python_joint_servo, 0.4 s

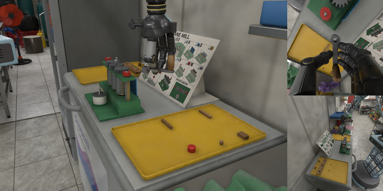R joints 51 31 9 112 -1 35 -59, 525 -408 1060, 9 3 -100, 96 28 9, 12, tips 0 -17 175, 30 16 178, 0 18 177, -30 19 178. Torso joints 630. Base. Camera -67 -924 1286, 65 65 -39, 70 -71 0
arm.servo_j([0.882, 0.542, 0.159, 1.956, -0.009, 0.604, -1.022])
arm.gripper.move(0.012)
arm.move_thumb(0.000, -0.017, 0.175)
arm.move_index(0.030, 0.016, 0.178)
arm.move_middle(0.000, 0.018, 0.177)
arm.move_ring(-0.030, 0.019, 0.178)
torso.move(0.630)
base.move(0.000, 0.000, 0.000)

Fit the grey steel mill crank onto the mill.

arm.servo_j([0.704, 0.372, 0.078, 2.133, 0.047, 0.574, -0.643])
arm.gripper.move(0.000)
arm.move_thumb(0.000, 0.007, 0.162)
arm.move_index(0.030, 0.002, 0.172)
arm.move_middle(0.000, 0.004, 0.172)
arm.move_ring(-0.030, 0.005, 0.173)
